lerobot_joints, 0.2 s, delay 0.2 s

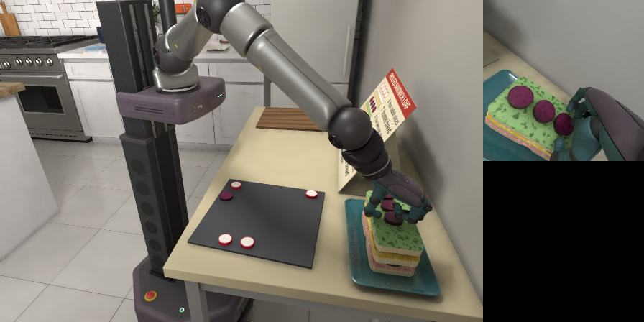R joints 33 68 21 60 13 26 -54, 722 -196 85, 0 0 -100, 97 24 0, 30, tips 16 16 107, 16 78 108, 6 43 74, -10 40 66, -21 39 60. Torso joints 767. Base. Camera 683 -800 522, -40 78 -47, 90 44 -4
{"j1.pos": 33.3, "j2.pos": 68.2, "j3.pos": 20.5, "j4.pos": 60.0, "j5.pos": 12.9, "j6.pos": 25.8, "j7.pos": -54.4, "grip.pos": 31, "thumb_x.pos": 15.8, "thumb_y.pos": 15.8, "thumb_z.pos": 106.9, "index_x.pos": 15.8, "index_y.pos": 78.4, "index_z.pos": 107.6, "middle_x.pos": 5.9, "middle_y.pos": 43.3, "middle_z.pos": 74.2, "ring_x.pos": -9.6, "ring_y.pos": 40.4, "ring_z.pos": 65.9, "little_x.pos": -21.2, "little_y.pos": 39.3, "little_z.pos": 59.7, "t1.pos": 767.0, "forward.pos": 0.0, "left.pos": 0.0, "turn_left.pos": 0.0}

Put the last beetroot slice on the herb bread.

{"j1.pos": 40.6, "j2.pos": 61.4, "j3.pos": 24.9, "j4.pos": 70.4, "j5.pos": 12.7, "j6.pos": 25.9, "j7.pos": -60.1, "grip.pos": 31, "thumb_x.pos": 15.5, "thumb_y.pos": 16.3, "thumb_z.pos": 106.8, "index_x.pos": 15.8, "index_y.pos": 77.9, "index_z.pos": 107.6, "middle_x.pos": 6.0, "middle_y.pos": 43.3, "middle_z.pos": 74.1, "ring_x.pos": -9.6, "ring_y.pos": 40.4, "ring_z.pos": 66.0, "little_x.pos": -21.0, "little_y.pos": 39.3, "little_z.pos": 59.7, "t1.pos": 767.0, "forward.pos": -0.1, "left.pos": -0.2, "turn_left.pos": 0.0}
